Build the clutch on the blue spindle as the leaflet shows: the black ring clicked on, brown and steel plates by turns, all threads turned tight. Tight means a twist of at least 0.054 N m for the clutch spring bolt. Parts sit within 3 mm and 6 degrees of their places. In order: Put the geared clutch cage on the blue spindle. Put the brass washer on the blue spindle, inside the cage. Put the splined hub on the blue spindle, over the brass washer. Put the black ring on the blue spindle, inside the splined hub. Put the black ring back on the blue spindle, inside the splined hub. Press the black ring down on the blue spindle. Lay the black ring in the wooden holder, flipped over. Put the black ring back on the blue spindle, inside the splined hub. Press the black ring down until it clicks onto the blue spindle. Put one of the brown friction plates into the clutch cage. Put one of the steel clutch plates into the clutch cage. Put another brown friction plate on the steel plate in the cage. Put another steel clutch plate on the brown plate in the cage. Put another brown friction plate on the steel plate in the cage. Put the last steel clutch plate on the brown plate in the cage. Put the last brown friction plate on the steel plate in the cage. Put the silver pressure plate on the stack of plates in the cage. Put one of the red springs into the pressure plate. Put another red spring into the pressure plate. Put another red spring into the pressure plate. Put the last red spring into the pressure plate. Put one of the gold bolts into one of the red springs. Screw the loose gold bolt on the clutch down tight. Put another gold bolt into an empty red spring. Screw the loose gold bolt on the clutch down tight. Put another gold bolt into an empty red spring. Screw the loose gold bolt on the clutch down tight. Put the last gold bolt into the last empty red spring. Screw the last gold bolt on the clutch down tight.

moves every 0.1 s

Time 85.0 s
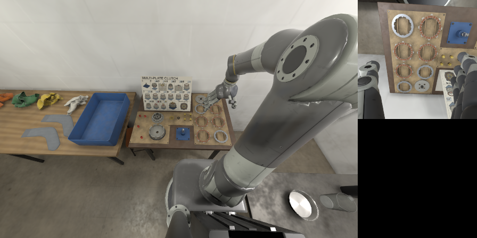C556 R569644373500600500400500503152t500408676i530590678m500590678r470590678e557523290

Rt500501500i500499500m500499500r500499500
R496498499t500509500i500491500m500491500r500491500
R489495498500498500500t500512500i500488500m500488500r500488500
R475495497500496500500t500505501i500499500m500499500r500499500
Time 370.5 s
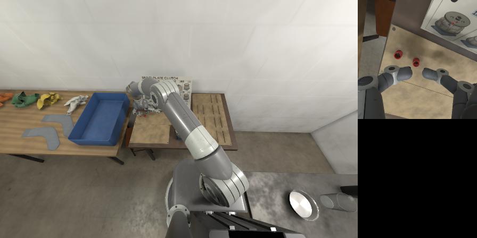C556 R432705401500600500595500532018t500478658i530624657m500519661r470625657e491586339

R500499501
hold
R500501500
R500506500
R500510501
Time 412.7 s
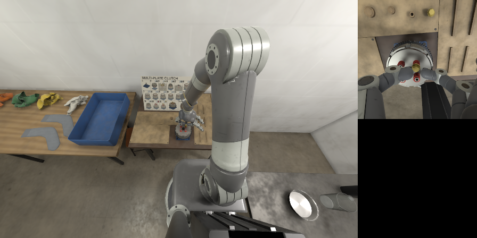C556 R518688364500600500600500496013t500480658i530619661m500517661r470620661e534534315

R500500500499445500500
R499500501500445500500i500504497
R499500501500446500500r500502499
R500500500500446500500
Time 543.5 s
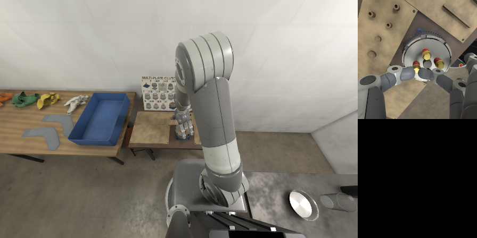C556 R509689364500600500548500412005t500483659i530601673m500511660r470600674e517536312

R500498500500472500500t500495500m500505500
R500499500500460500500t500497500i500505497m500505500r500506497
R500499500500452500500t500499500i500514491r500515491
R501500501500447500500i500516489r500516490
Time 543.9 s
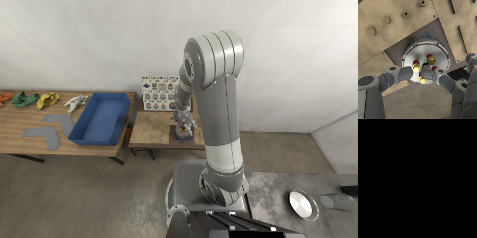C556 R510688364500600500588500453013t500480659i530606671m500516660r470606671e522535313

R501500501500445500500i500516489r500514490
R500500501500445500500i500511492r500511491
R499500500500445500500i500507494r500508493e521501508
R500500500499446500500
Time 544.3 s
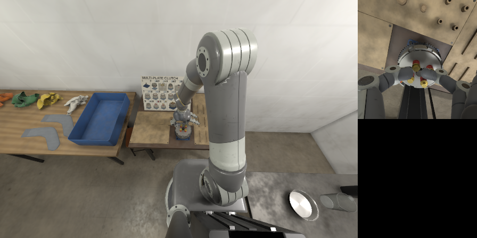C556 R510688364500600500593499536014t500480658i530623659m500517660r470622660e530535316

R500500501499446500500i500502498
R499500501500445501500i500505496r500502499
R499500501500445501500
R500500500500446500500i500503497
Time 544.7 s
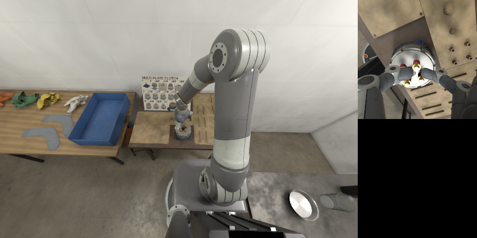C556 R509688365500600500535500594014t500480659i530624658m500517660r470625657e538536319

R500500500500446500500
R499500499500445500500
R499500499500445500500r500502498
R499500500500445500500
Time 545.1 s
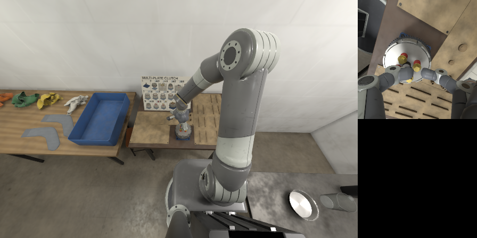C556 R509688364500600500452500588014t500480659i530625657m500517660r470623659e545537322

R500500500499446500500
R500500499500446500500e520507507
R500500499500445500500
R500500499500445500500r500503497
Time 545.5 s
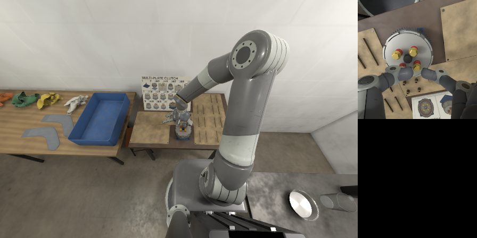C556 R509688364500600500402500522014t500480659i530625657m500517660r470623659e553540324

R500500500500446500500
R500500499500448500500
R501501499500451500500
R500502499500453500500
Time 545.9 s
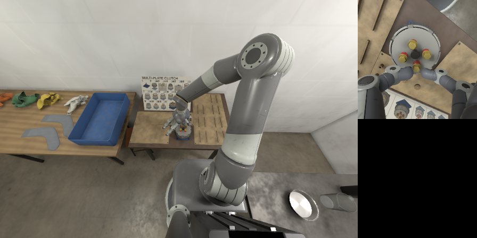C556 R509688364500600500417500445014t500480659i530625657m500517660r470622659e560543327

R500502499500461500500
R501502500500472500500
R500501500500485500500
hold
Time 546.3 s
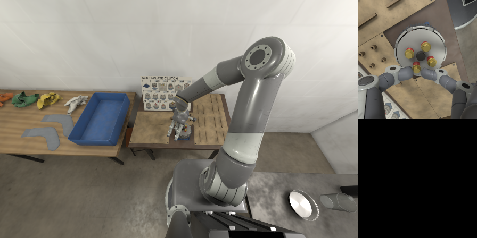C556 R509689364500600500449500414014t500480659i530625657m500517660r470622659e564546328

R500500500
hold
Rt500504500m500496500r500502498
Rt500506500m500495500
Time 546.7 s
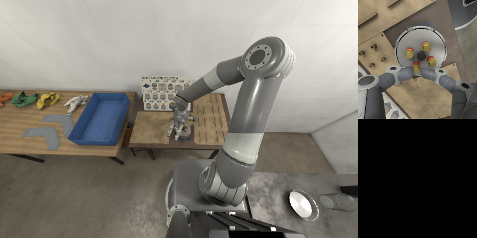C556 R509689364500600500449500414011t500482659i530625657m500515660r470622660e564546328

Rm500495500
Rt500505499m500495499
Rt500499499m500495500
Rt500501499m500498499
Rt500503497i500495504m500495497r500500499
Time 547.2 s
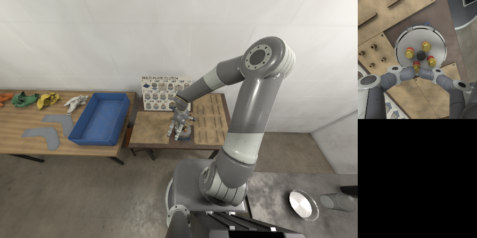C556 R509689364500600500449500414005t500484659i530625657m500511661r470621660e564545328

Ri500493506r500496503
R500500500500501500500t500505498i500493506m500495497r500494505
R500500500500509500500t500504498i500492506r500496503
R500500500500520500500i500492506r500498502e497499499
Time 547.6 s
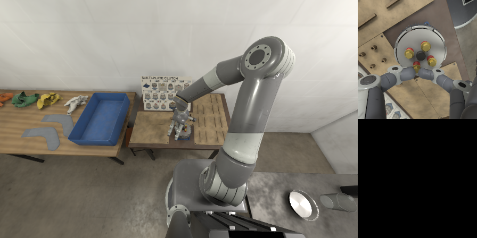C556 R509689364500600500444500417004t500484658i530617663m500512661r470614666e563545328

R500500500500532500500i500492506r500498501
R500500500500542500500i500492505r500498501
R499500500500547500500i500492505m500494497
R500500501500550500500
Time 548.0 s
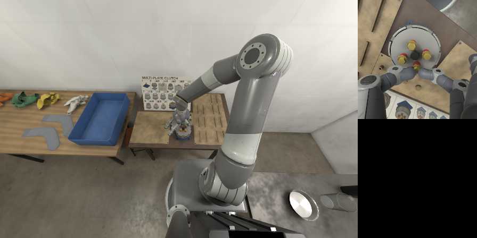C556 R509689364500600500407500463004t500484658i530607670m500512661r470607671e558543327

R500500501500553500500i500494503r500504497
R500500501500554500500
R500500501500554500500
R501500501500554500500e487495496
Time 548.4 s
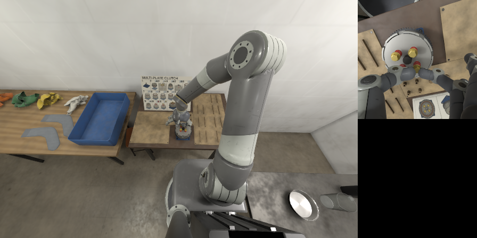C556 R509689364500600500410500544004t500484658i530601673m500512661r470606672e550540324

R501500501500554500500
R502500501500554500500
R502500501500554500500
R502500500500554500500
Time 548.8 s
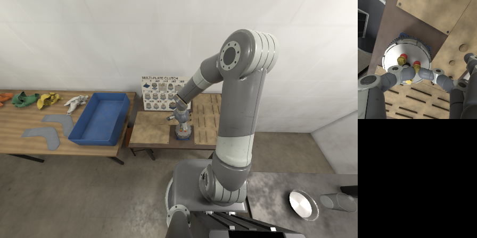C556 R509689365500600500473500596004t500484658i530601673m500512661r470606672e544538322

R502500500500554500500
R502500500500554500500
R502500500500554500500
R502500499500554500500
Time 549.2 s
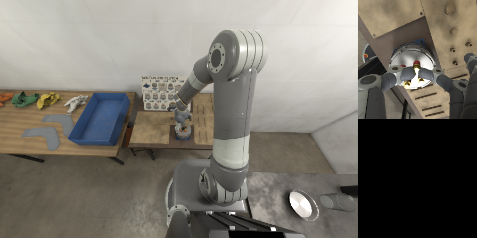C556 R509689365500600500553500584004t500484659i530601673m500512661r470606672e536536319

R501500499500553500500
R501500499500554500500e485499494
R501500499500554499500
R501500499500554499500
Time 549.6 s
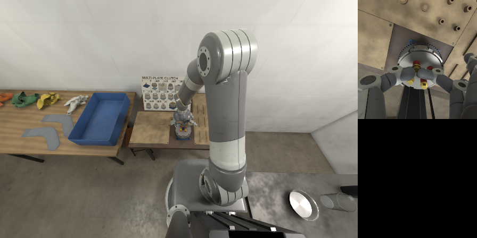C556 R509689364500600500599500517004t500484659i530601673m500511660r470606672e528536317

R501500499500554500500
R501500499500553500500
R500500499500551500500e485500495
R500500499500547499500
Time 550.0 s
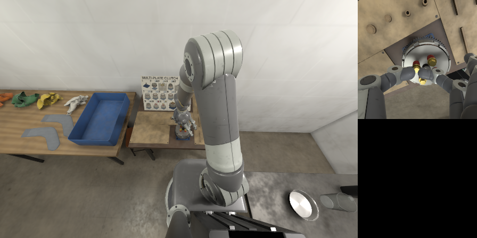C556 R509689364500600500579500439004t500484659i530601673m500511660r470606672e521536314

R500500499500538499500
R500500500500529500500
R501500500500516500500
R501500500500505500500
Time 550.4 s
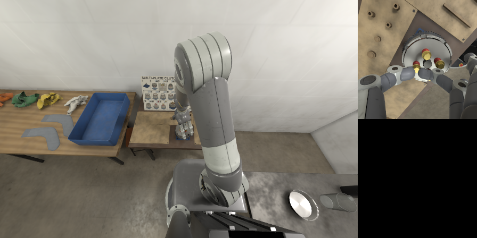C556 R509689364500600500545500410004t500484659i530601673m500511660r470606672e516536312

hold
hold
Rt500502499m500497498r500503498
R501499500500498500500t500501500m500499500r500501500
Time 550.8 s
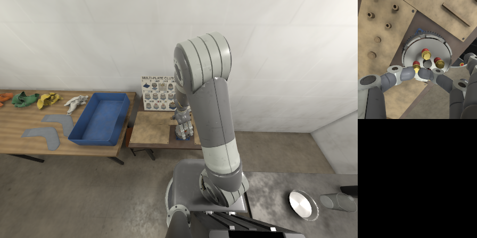C556 R509689364500600500544500410004t500484659i530601673m500511660r470605672e516536312

R501498500500493500500t500499500m500501500
R501498500500485500500t500497500m500503500
R500498500500472500500t500496500m500505500r500499500
R500498500500460500500t500496500i500502499m500505500r500499501
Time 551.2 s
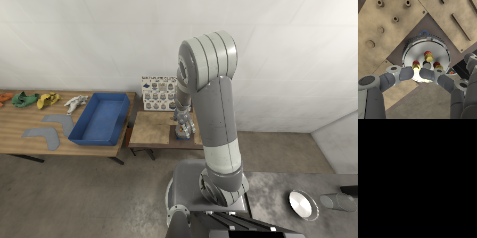C556 R510688364500600500571500429011t500481659i530601673m500514661r470605672e519536312

R500499501500452500500t500499500i500512493r500510493
R500500501500447500500t500500499i500518489r500514490e520500507
R500500501500445500500t500501499i500517488r500512490
R501500500500445500500i500512491r500508494
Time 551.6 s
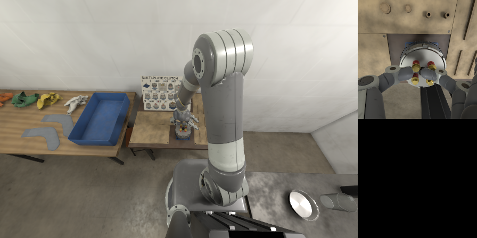C556 R510688364500600500600500504014t500480658i530618662m500517661r470616665e526535315

R500500500500446500500i500507494r500505496
R499500501499446500500r500505496
R500500501499445500500i500501499r500505496
R500500500500445500500i500503497r500505495
